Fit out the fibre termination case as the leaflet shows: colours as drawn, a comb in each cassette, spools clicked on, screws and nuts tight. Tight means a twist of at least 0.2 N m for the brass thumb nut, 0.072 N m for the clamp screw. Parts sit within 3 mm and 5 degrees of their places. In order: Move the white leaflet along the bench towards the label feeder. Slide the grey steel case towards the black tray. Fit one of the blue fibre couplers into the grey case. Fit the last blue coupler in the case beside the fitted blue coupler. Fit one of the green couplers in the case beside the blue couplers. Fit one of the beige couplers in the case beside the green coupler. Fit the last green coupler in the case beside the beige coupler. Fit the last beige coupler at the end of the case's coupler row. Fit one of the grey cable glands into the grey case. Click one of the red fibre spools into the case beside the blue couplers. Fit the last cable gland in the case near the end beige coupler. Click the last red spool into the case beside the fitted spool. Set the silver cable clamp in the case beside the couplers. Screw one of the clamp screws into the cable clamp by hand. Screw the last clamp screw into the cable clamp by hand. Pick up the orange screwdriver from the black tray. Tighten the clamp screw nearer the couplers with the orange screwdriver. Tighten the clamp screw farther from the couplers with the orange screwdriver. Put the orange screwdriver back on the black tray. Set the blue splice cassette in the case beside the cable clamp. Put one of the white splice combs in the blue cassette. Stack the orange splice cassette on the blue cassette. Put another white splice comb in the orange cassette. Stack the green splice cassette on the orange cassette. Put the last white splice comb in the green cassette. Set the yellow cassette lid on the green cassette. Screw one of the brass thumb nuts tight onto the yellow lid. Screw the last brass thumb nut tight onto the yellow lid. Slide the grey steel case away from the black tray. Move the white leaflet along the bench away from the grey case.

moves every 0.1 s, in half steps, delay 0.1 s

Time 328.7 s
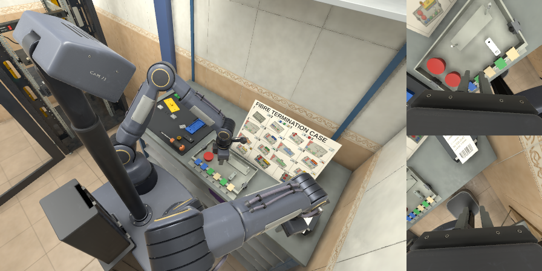C549 R561662302500600500528500404026e492583270 L526702387500600500499500400021e466597406

L438498571500464500500
L441498569500466500500
L440498570501464501500
L440500570501464501500
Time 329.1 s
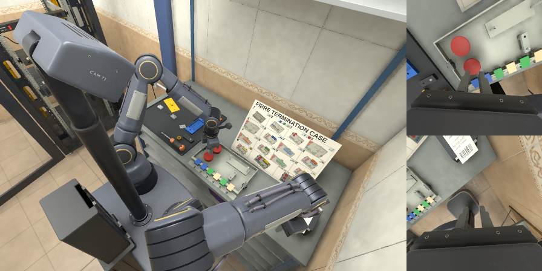C549 R561662302500600500528500404026e492583270 L511702404500600499529499404021e454592411

L440500570500464500500
L441498569500464500500
L441498569500464500500
L441502569501466501500
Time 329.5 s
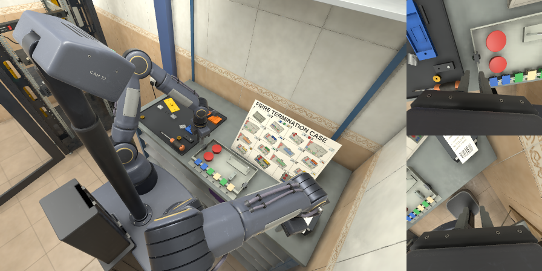C549 R561662302500600500528500404026e492583270 L499702420500600499554499416021e444589413

L444506566501468501500
L455518552500474500500
L468530536500480500500
L483536517
